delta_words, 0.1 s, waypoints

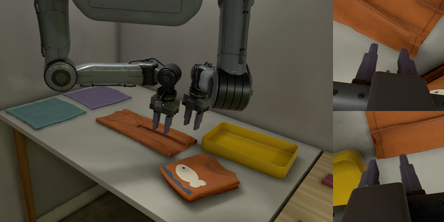R 131 528 1090, -8 99 6, -77 -10 63, 36. L 12 519 1022, -8 99 7, 89 11 -45, 36. Base. Camera 612, 2 40 92, 100 -6 0

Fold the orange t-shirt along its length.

R left 1 down 4 away 1 tipleft 1 L right 20 down 10 near 20 cw 7 tipleft 1 B500500500
